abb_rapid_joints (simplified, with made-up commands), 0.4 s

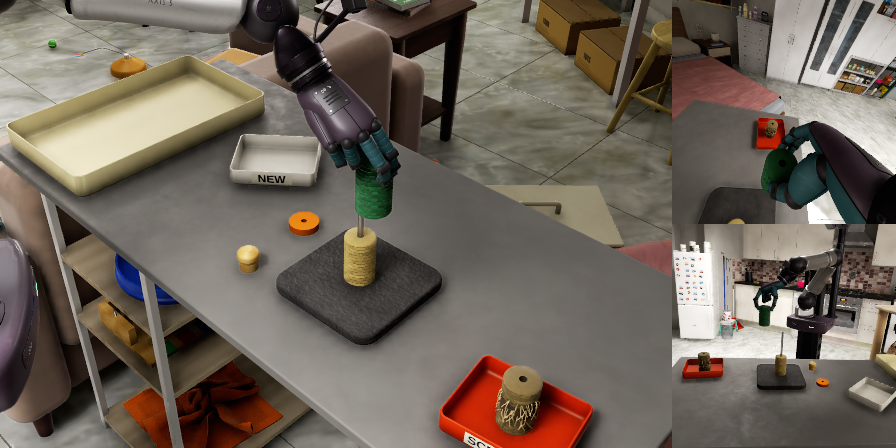R joints -58 38 -69 85 5 50 83, 634 23 312, 36 10 -93, 27 -96 0, 44, tips 15 17 124, 24 75 125, 7 76 125, -10 42 56, -22 42 51. Torso joints 657. Base. Camera 371 -842 889, 19 78 -60, 97 -24 0
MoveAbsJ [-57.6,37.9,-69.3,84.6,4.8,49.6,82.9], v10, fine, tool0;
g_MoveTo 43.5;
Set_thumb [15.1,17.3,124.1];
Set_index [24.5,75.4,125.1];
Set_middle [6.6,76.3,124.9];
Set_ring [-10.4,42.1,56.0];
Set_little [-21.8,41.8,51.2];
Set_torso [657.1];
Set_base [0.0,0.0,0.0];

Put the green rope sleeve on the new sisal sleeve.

MoveAbsJ [-62.1,40.0,-66.7,78.8,5.0,52.9,84.4], v300, fine, tool0;
g_MoveTo 28.6;
Set_thumb [16.8,43.9,117.2];
Set_index [22.7,61.2,122.1];
Set_middle [6.1,62.2,120.9];
Set_ring [-10.6,42.4,55.7];
Set_little [-21.1,40.9,52.0];
Set_base [0.0,0.1,0.0];
